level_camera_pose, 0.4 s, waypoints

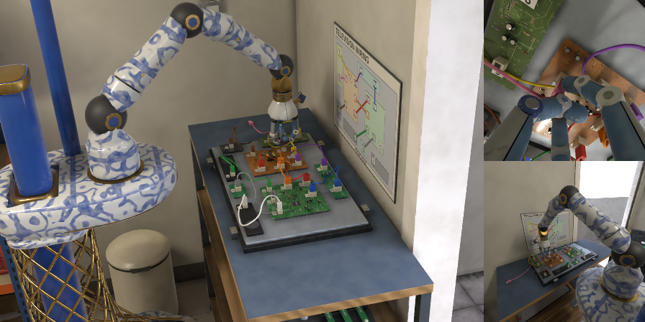R 67 983 1872, -1 100 2, 26 3 -97, 11, tips 0 18 122, 11 -1 147, -11 -2 147. Base. Camera 1053, -3 49 87, 100 6 0
R517746718499600502526503403011t500500500i500500500m500500500 B500500500

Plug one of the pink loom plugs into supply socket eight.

R517748718493600505526507404000i487500495m512501495
